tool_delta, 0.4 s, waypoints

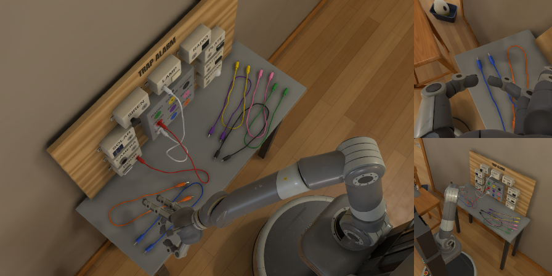R -103 1410 236, -64 75 -16, -37 -12 92, 18, tips 0 -21 158, 30 124 158, 0 19 160, -30 125 157. Base. Camera 1490, 2 92 38, 100 -3 0

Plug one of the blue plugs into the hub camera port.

R488503534526531474499t500500500i500502499m500501500r500500500
